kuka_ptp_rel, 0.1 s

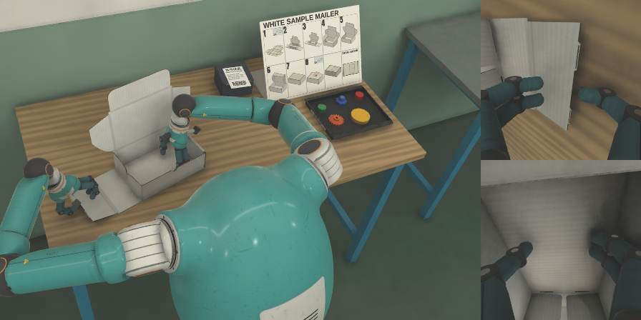R joints 74 40 -56 95 -109 86 61, 488 -57 823, 3 18 -98, -100 -6 -4, 75, tips 0 -46 146, 12 46 146, -12 46 147. L joints 45 65 -30 102 -91 76 131, 463 245 824, 4 -44 -90, -10 89 -44, 40, tips 0 29 129, 12 -28 130, -12 -28 130. Torso joints 451. Base. Camera -516 472 2123, 52 -42 -75, -54 -83 10

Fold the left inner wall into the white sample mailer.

R: GRIP(75.5)
L: GRIP(40.4)
